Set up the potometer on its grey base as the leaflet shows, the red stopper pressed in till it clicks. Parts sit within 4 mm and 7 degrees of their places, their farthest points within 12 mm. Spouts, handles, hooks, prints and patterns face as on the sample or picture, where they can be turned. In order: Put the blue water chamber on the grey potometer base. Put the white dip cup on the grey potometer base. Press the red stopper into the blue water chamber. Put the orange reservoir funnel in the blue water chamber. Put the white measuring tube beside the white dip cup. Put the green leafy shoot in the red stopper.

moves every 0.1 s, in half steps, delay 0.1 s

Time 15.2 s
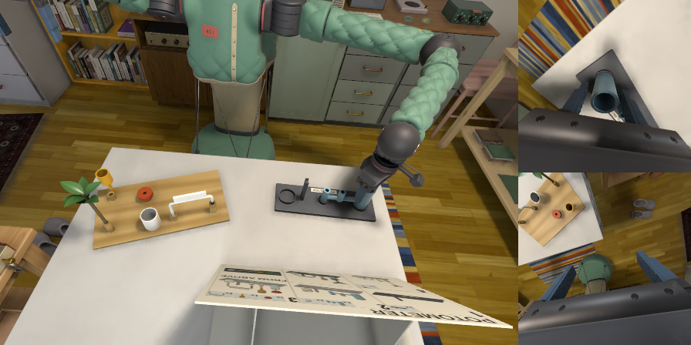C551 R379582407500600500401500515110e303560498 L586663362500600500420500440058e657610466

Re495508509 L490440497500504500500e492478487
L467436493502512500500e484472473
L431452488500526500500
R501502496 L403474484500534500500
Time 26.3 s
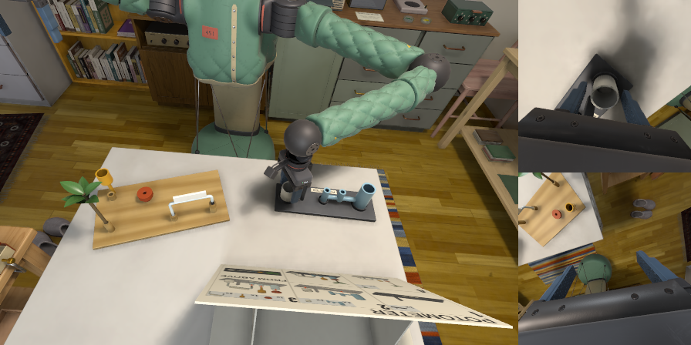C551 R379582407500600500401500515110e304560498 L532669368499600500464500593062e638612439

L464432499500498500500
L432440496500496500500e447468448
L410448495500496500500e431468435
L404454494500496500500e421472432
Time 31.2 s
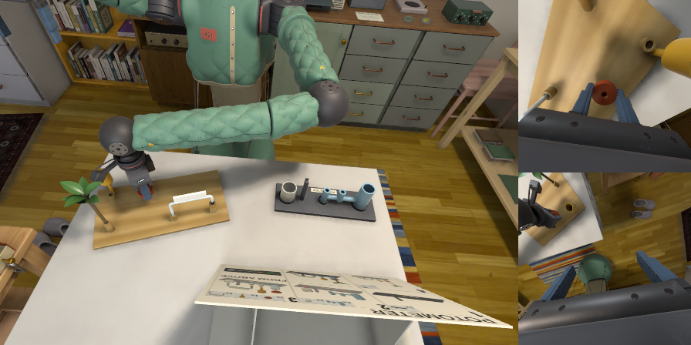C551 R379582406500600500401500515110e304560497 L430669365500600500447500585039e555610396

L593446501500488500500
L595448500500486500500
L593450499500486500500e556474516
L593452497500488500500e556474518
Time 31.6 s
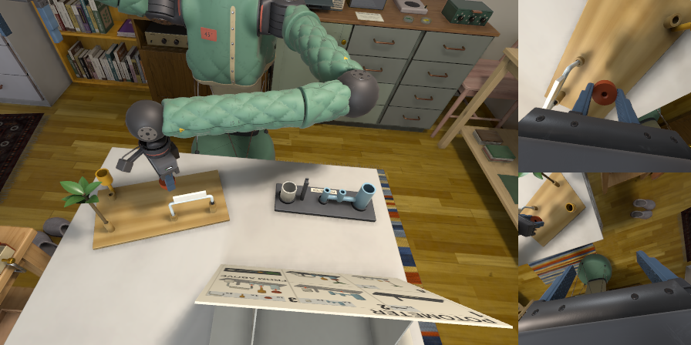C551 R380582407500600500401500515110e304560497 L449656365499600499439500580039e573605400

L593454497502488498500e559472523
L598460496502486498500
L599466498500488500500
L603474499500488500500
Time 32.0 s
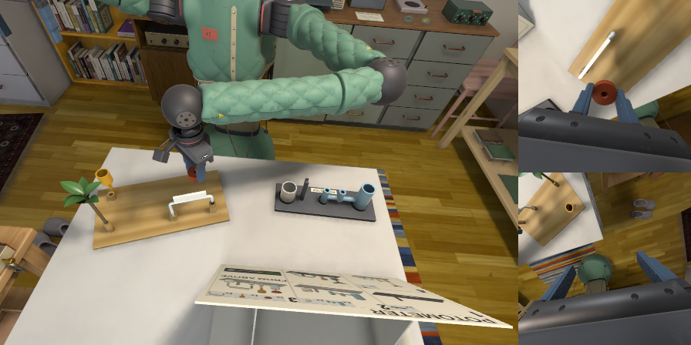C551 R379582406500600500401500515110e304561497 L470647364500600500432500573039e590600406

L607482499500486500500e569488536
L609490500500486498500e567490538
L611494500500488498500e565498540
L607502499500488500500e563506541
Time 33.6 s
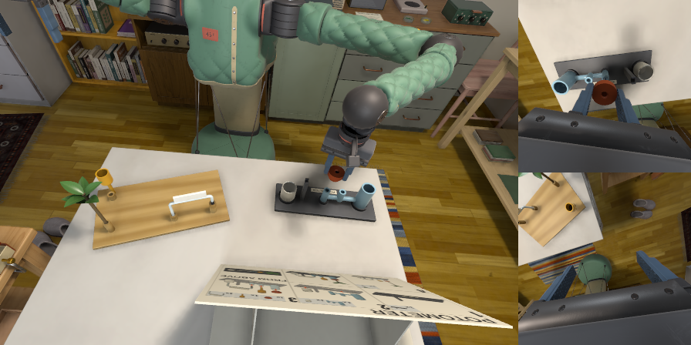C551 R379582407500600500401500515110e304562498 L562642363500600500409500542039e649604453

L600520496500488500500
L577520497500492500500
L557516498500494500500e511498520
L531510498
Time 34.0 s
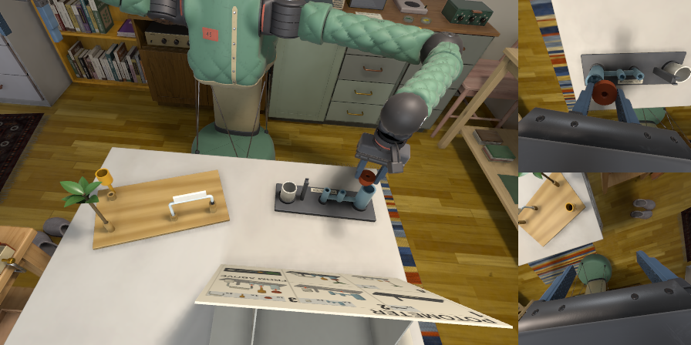C551 R379582407500600500401500515110e304562498 L582646363500600500406500534039e656607464

L514506498500498498500
L505506497
hold
hold
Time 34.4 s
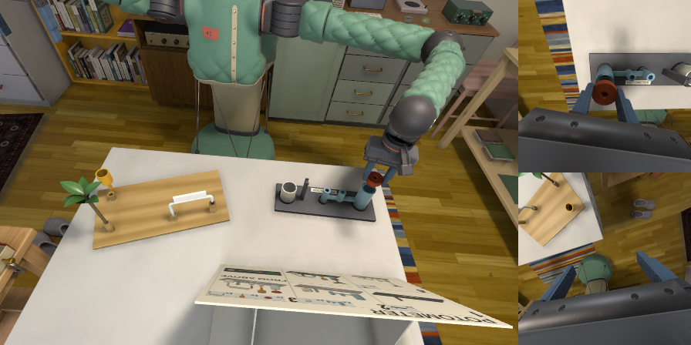C551 R379582407500600500401500515110e304561498 L587647363501600500405501533039e657607466

hold
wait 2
L501506496
hold
hold
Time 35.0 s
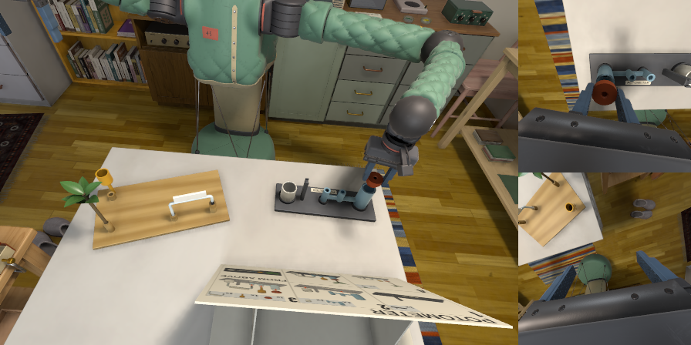C551 R379582407500600500401500515110e304561498 L586647362501600500405501533039e657607466

L502504498500500502500
hold
hold
L501514496
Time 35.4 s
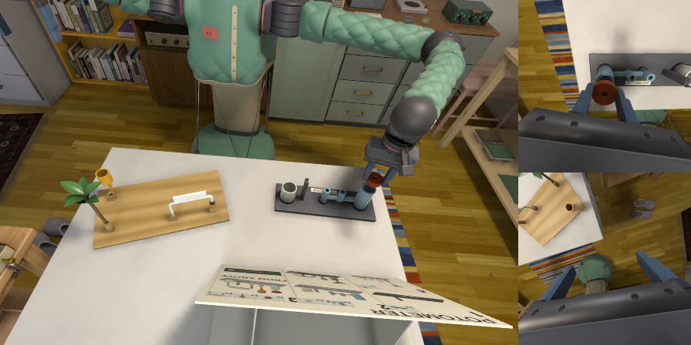C551 R379582407500600500401500515110e304561498 L587647363500600500405500533039e657607466

L501522496
L501526496500500502500
L500526498
L502526498
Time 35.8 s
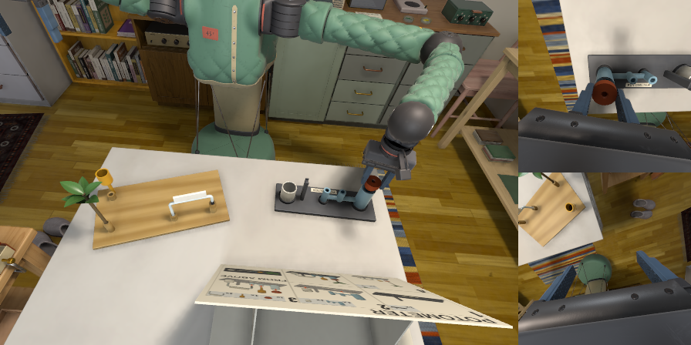C551 R379582407500600500401500515110e304561498 L586651362499600500405500533039e657608466

L502526498
L500530498
L500532498
L500536498
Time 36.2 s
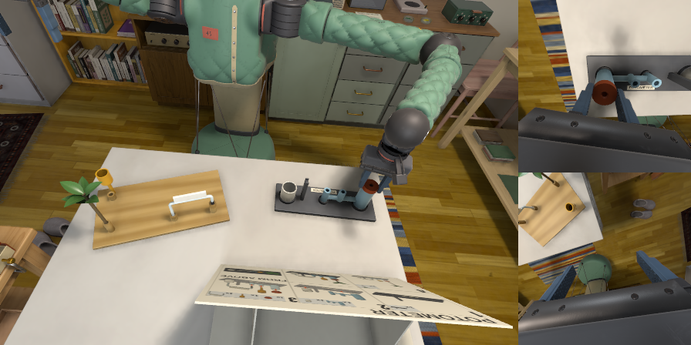C551 R379581407500600500401500515110e304561498 L586655362500600499405500533039e658609466

L502542498
L502544498
hold
hold
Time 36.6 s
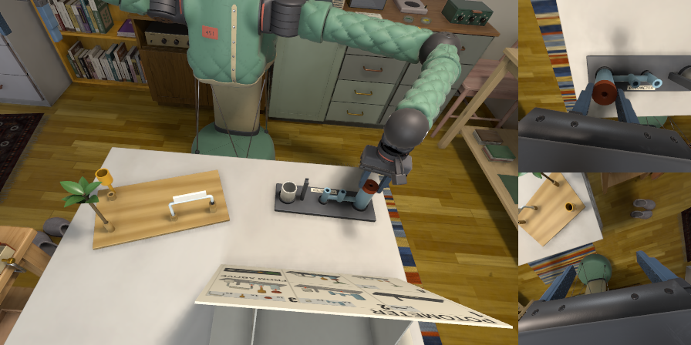C551 R379582407500600500401500515110e304561497 L586655362500600499405500533039e657609466

hold
L502532498
L502520498
L500508498
L500498498
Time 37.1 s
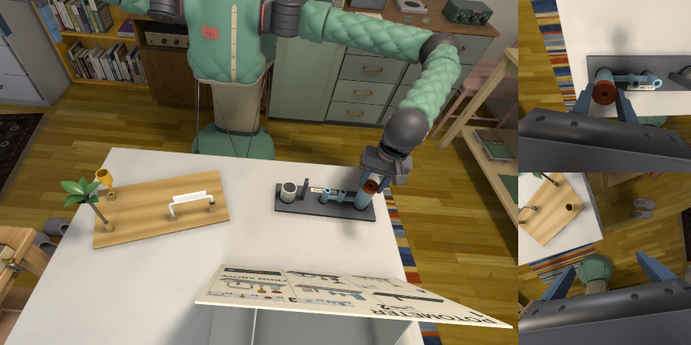C551 R379582407500600500401500515110e304561497 L586655362500600500405500533039e657610466

L500496498
L500494498
hold
hold
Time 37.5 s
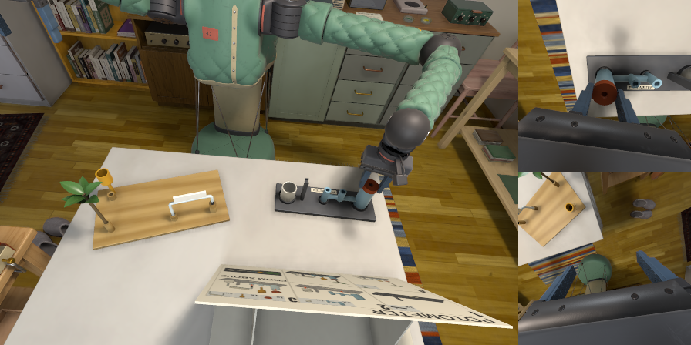C551 R379582407500600500401500515110e304561498 L586654362499600500406500533039e657609466

hold
L502508498
L502514498500500500521
hold
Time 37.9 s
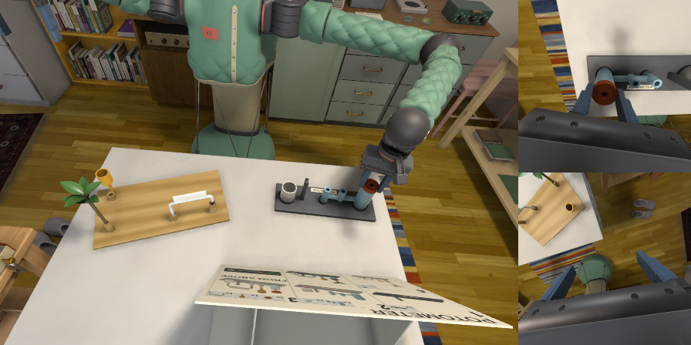C551 R379582407500600500401500515110e304561498 L586654362500600500406500533039e657609466

L500506498
hold
L502502498e497490495
L502490498
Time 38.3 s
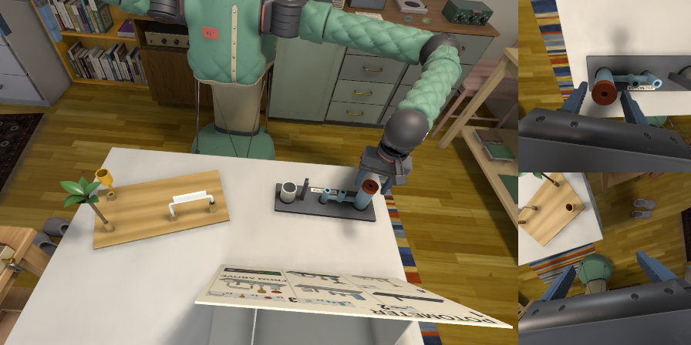C551 R379582407500600500401500515110e304561498 L586655362500600499406500533060e657610466

L498476498
L476464499
L447464500
L419478500
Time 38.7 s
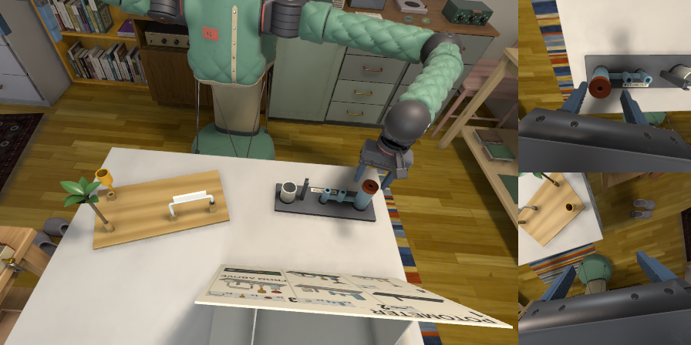C551 R379581407500600500401500515110e304561498 L582648362500600499406500533060e657608465

L401492500e464486442
L391502502e459486437
L388504504e451484432
L393504503e447486432
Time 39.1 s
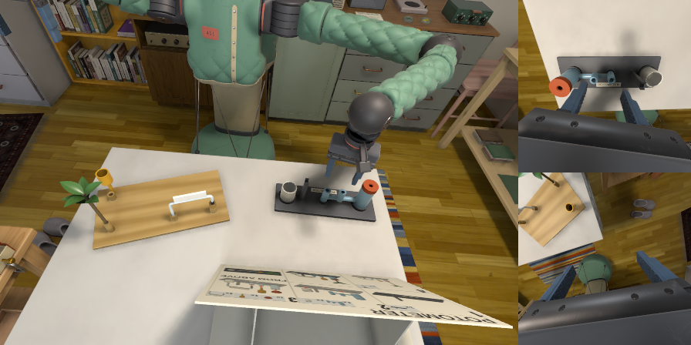C551 R379582407500600500401500515110e304561498 L561646363500600499406500533060e650605454

L389502500
L389504502
L391504502
L393504503e429486429
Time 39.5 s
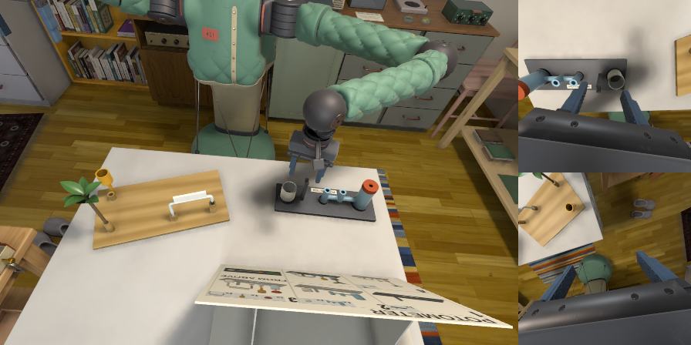C551 R379582407500600500401500515110e304561498 L536646364500600499406500533060e639604441

L391504502e422480428
L391502502
L391504502
L391502502
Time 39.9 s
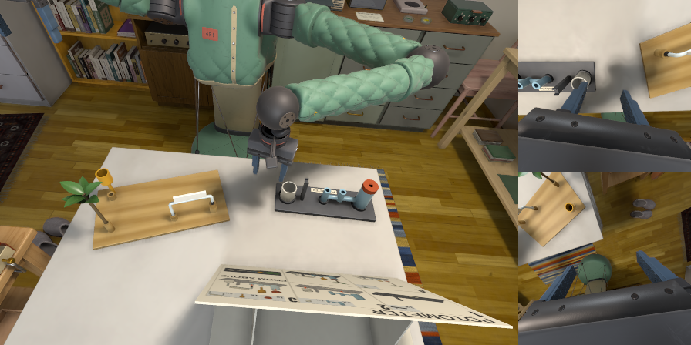C551 R379582407500600500401500515110e304561498 L512646364500600500405500533060e625601427

L393502503e410486438
L390502504e402484439
L390500504500500500500e401486443
L392502505e399490447
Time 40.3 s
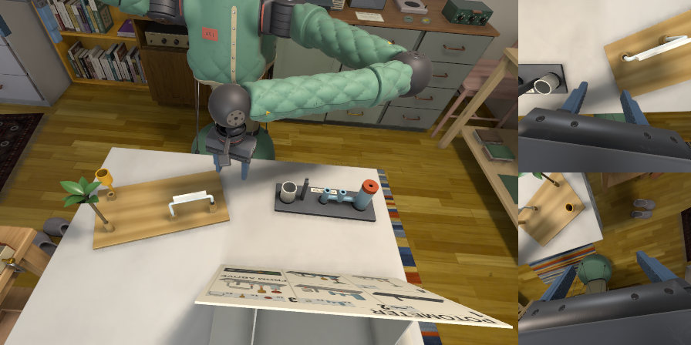C551 R379582407500600500401500515110e304561497 L488646365500600500405500533060e608600415

L392502505e394490450
L391502502e390492454
L393500503e391492460
L388502506e384492463
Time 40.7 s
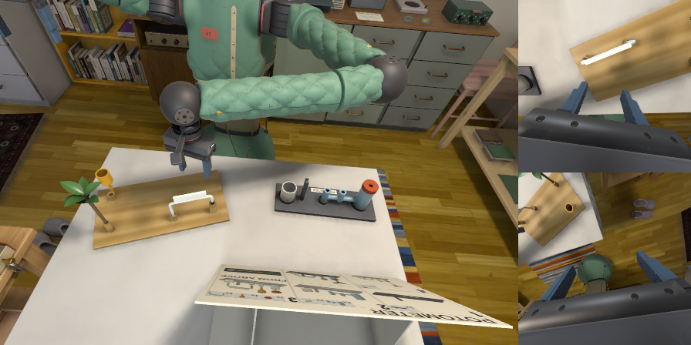C551 R379582406500600500401500515110e304561497 L464646366500600500405500533060e588599405

L390502506e382494467
L392502505e379498470
L392504505e378498476
L394504507e375498482
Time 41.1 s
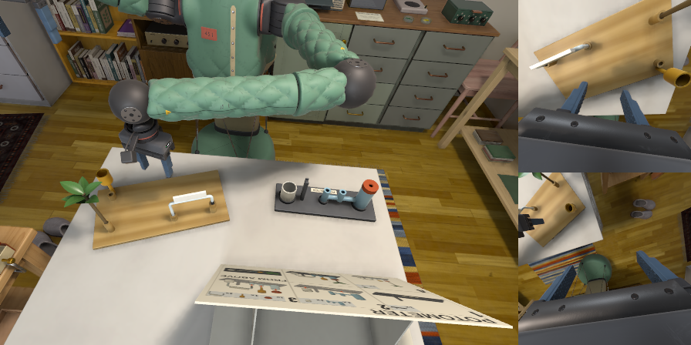C551 R379582406500600500401500515110e304560497 L439647366501600500405501533060e566598399

L392502507e372496488
L392502507e368500491
L400502506e371504495
L422502505e395502501
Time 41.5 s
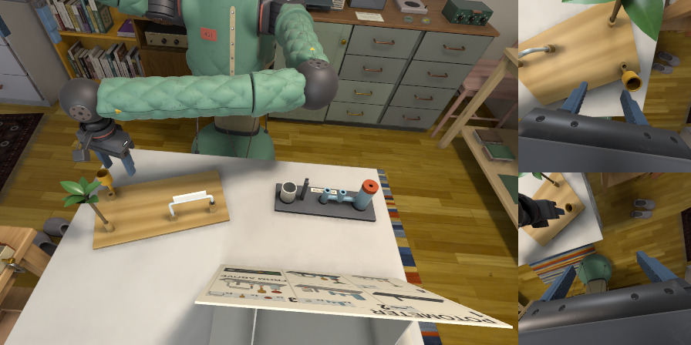C551 R379582406500600500401500515110e304560497 L415648367501600500405501533060e543597396

L443504504e413502503
L469500504
L490498503
hold
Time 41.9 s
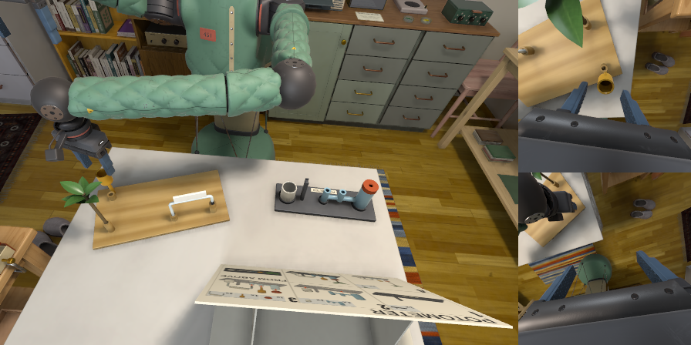C551 R379582406500600500401500515110e305560497 L404648368500600500405500533060e531597396

L504500503500500500500
hold
hold
hold
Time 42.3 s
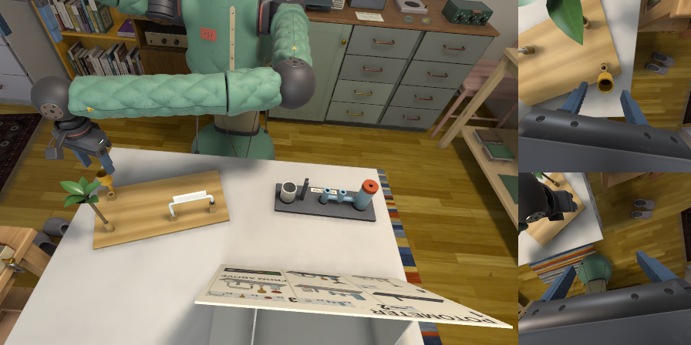C551 R379582407500600500401500515110e305560497 L404648368500600500405500533060e530597396

hold
hold
L501500504
hold
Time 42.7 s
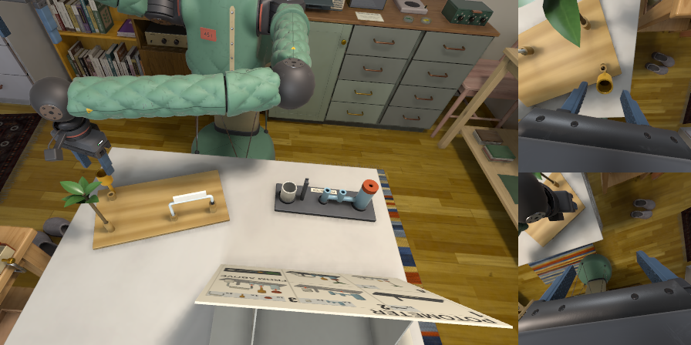C551 R379582406500600500401500515110e304560497 L404648368501600500405501533060e529598396

hold
hold
hold
L502510500
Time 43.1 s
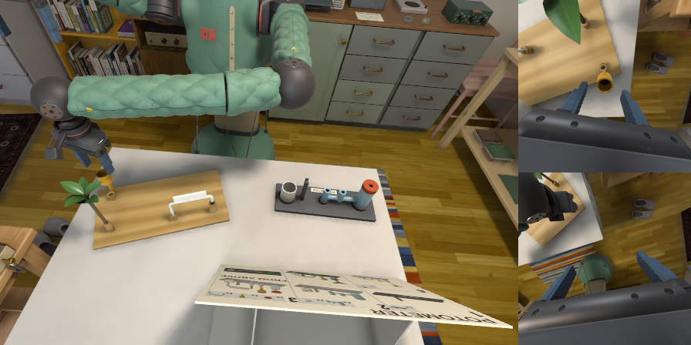C551 R379582406500600500401500515110e305560497 L404648368500600500405500533060e530597396

L502524500500498502500
L502540500
L502550500
L502544502
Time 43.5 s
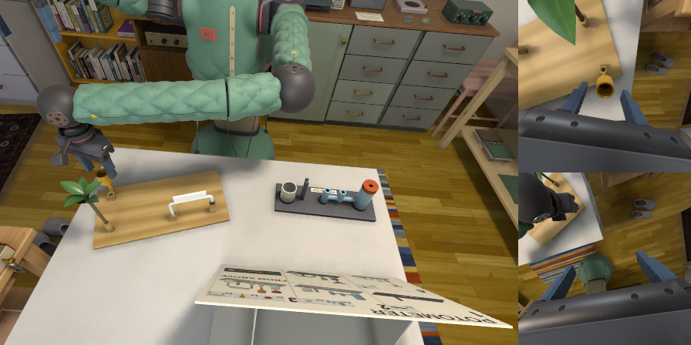C551 R379582406500600500401500515110e305560497 L404654368500600500405500532060e530600396

L502530502e469510502
L504514503e469504502
hold
hold
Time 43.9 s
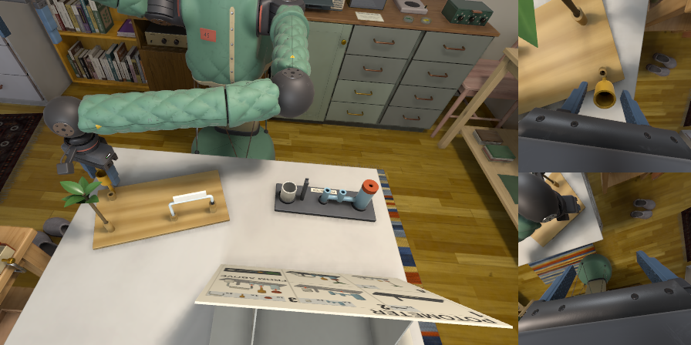C551 R379582406500600500401500515110e305560497 L404660368500600500405500532060e530603395

L502502500500500500469
L502502500
hold
hold
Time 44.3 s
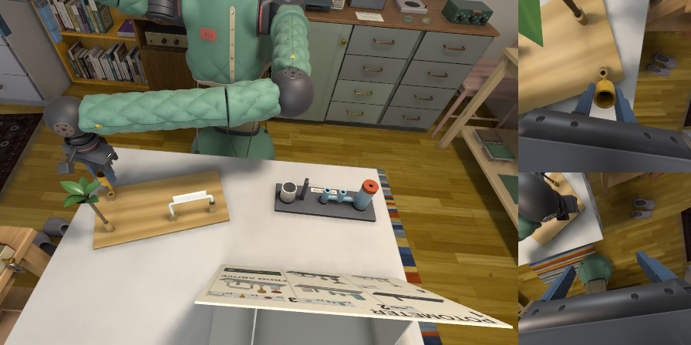C551 R379582406500600500401500515110e305560497 L404660368500600500405500532033e530603395

L502498502
L502488502
L504472501500500500496
L512456500500502500500
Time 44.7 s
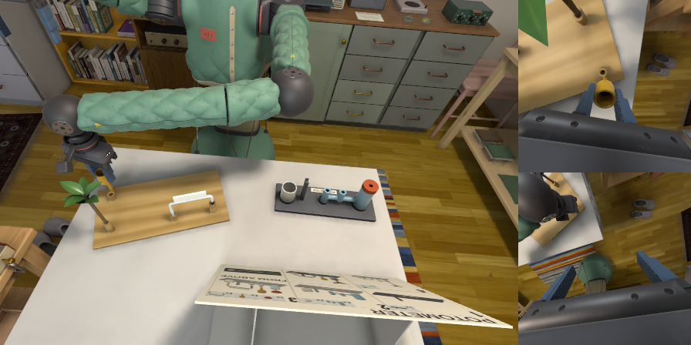C551 R379582406500600500401500515110e305560497 L404658368500600500405500532033e530603396

L526446502500504500500
L557448500500508500500e520476501
L587456501500512500500e548478501
L601458499500514502500e564480503
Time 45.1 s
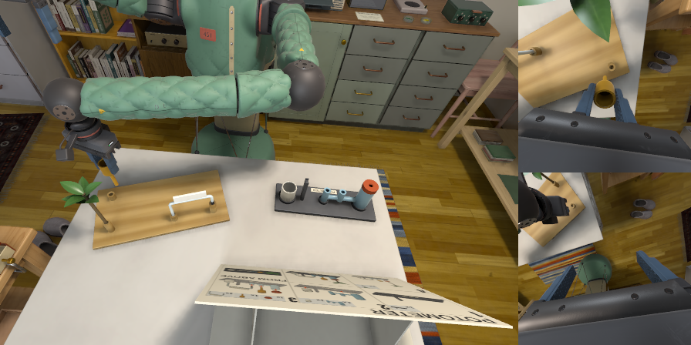C551 R379582406500600500401500515110e305560497 L412647368500600500407500536033e536598396

L603460499502516500500e560486505
L601458499502516498500e559482509
L599462498500516498500
L600468496500516498500
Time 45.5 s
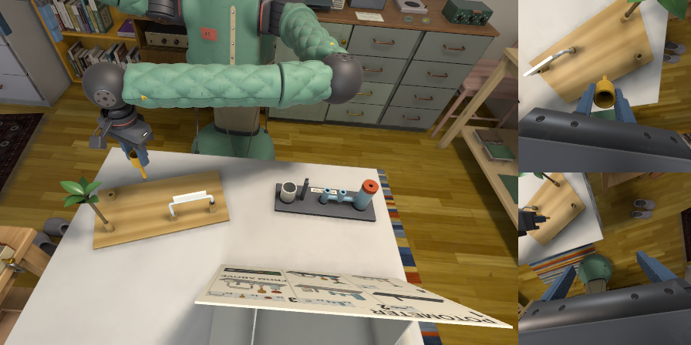C551 R380582407500600500401500515110e304560497 L434638368500600500412500547033e557594397

L602468495500516500500
L602474497500516500500e568490518
L607478497500516500500e573490523
L611486500500516500500e573496525
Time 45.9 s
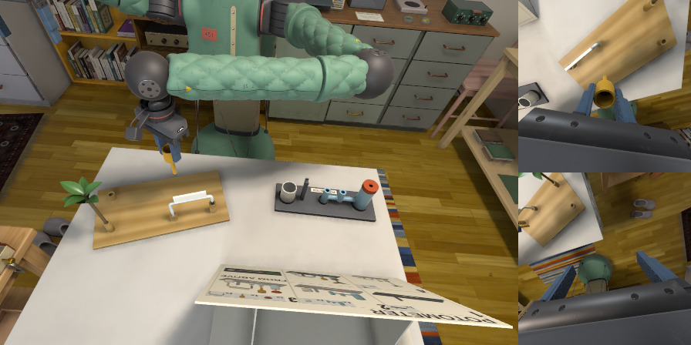C551 R379582406500600500401500515110e304561497 L456632366500600499418500557033e576593402

L611494500502516498500e571504526
L611496500500516498500e567504528
L609500500500516500500e570506532
L609502498500516500500e568508534
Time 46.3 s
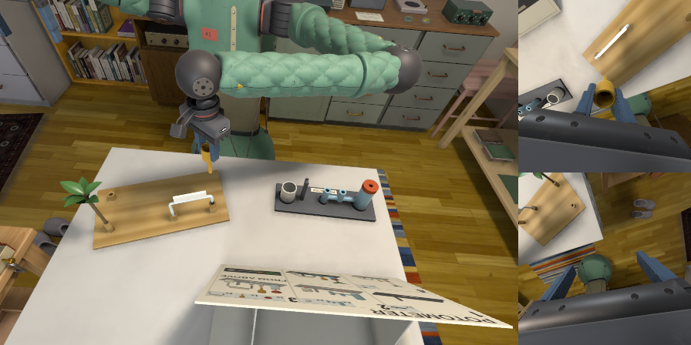C551 R379582407500600500401500515110e304561497 L480630366500600499426500567033e596594409

L610502496500514498500e569506538
L606502497500514498500e565506540
L607500497500516500500e564502544
L607500497500516500500
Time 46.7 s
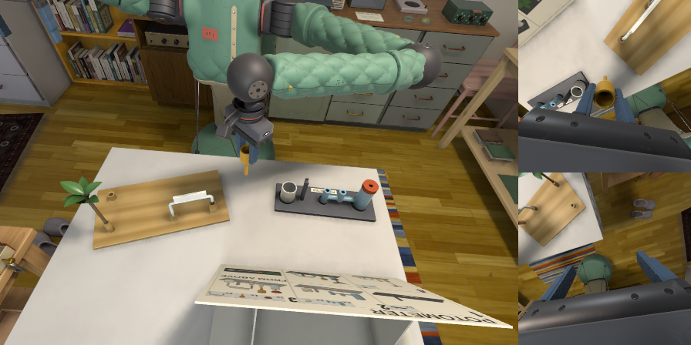C551 R379582406500600500401500515110e304561497 L503630366500600500434500575033e614596419

L609500498500516500500
L611502498502516500500
L609502498500516498500e554506548
L608504495500514498500e551504550
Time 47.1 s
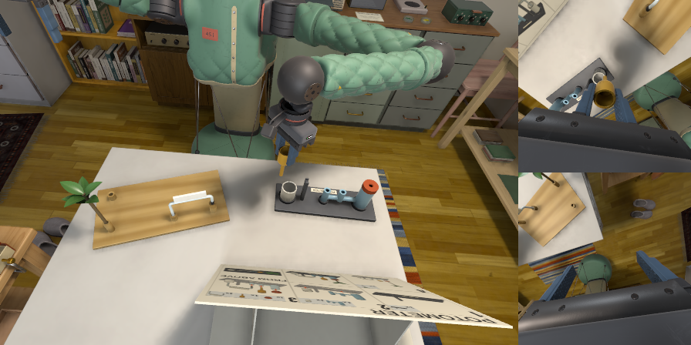C551 R379582407500600500401500515110e304561497 L527630365499600500443500582033e630600432

L608508495500514500500e549504552
L608518495500516500500e549510554
L608526495500518500500e545510553
L602536497500516498500
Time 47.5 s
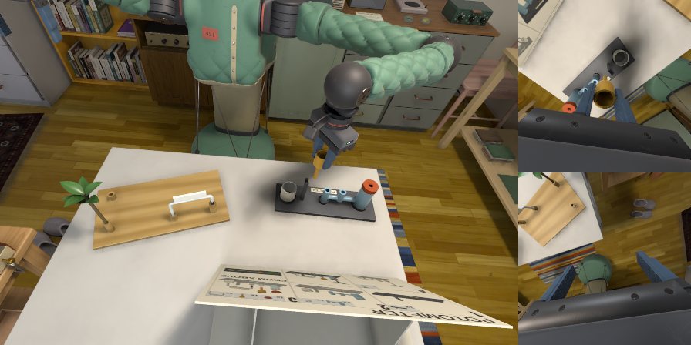C551 R379582407500600500401500515110e304561498 L550632365500600500454500589033e643602445

L593540497500514498500
L575536497500512500500
L551528497500508500500
L529518496
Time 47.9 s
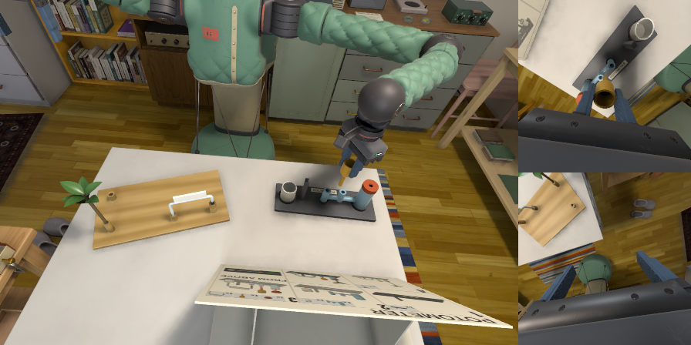C551 R379582407500600500401500515110e304561498 L568639365500600500463500593033e651606456

L517512496500502500500
hold
hold
hold
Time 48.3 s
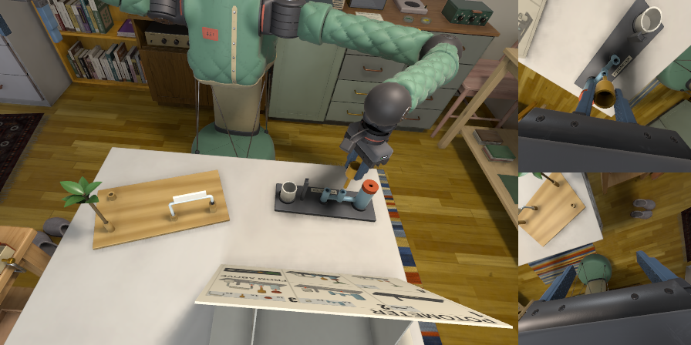C551 R379582407500600500401500515110e304561498 L571641364500600500464500593033e653607458

hold
hold
L501504496
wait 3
L501512496
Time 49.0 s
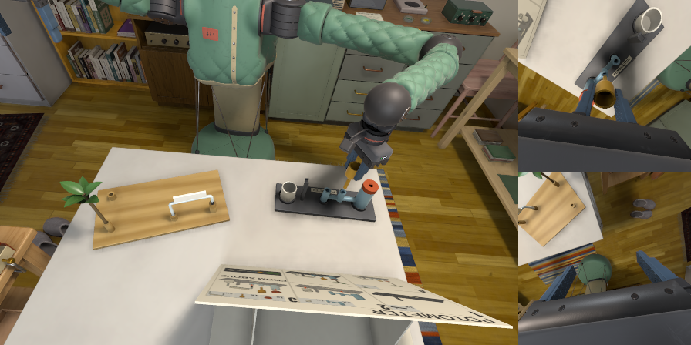C551 R379582407500600500401500515110e304561498 L571641364500600500464500593033e653607458

L501522494500500498500
L501526494
L501524496
L500526498
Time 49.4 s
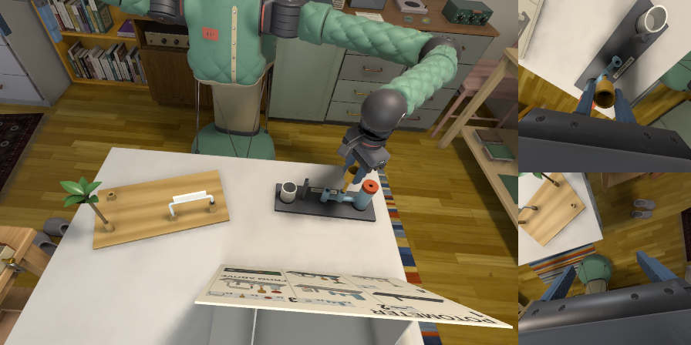C551 R379582407500600500401500515110e304561498 L570645364501600500464501593033e652608458

L502528498
L502528498
L502528498
L502528498
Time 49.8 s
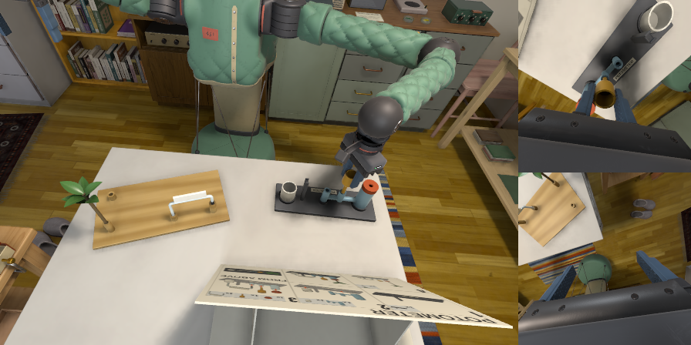C551 R379582407500600500401500515110e304561498 L570649364501600500464500593033e653609458

L501526496
L501524496
hold
hold
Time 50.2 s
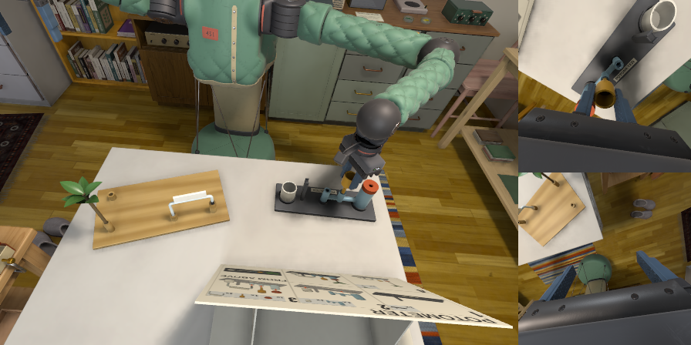C551 R379582407500600500401500515110e304561498 L570650364501600500464501593033e653610458

hold
L502520498
L502514498e500492500
L503510496
L501506496500500500519
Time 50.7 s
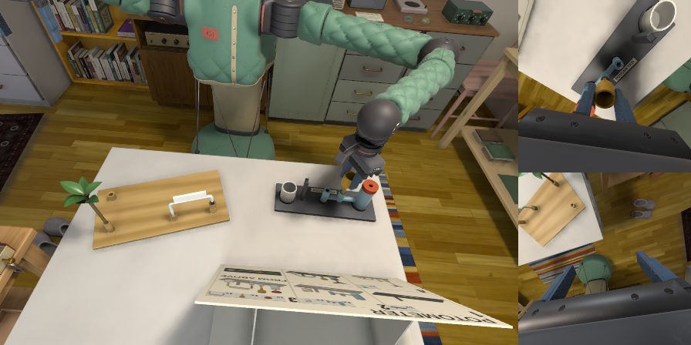C551 R379582407500600500401500515110e304561497 L570650364501600500464500593033e653609458

hold
L500506498
hold
L502500498
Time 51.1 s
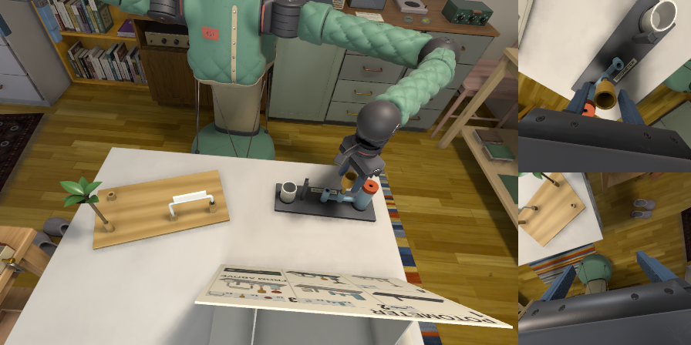C551 R379582407500600500401500515110e304561498 L570651364501600500464500593052e653609458

L502488498
L500474498
L490454497
L476444497
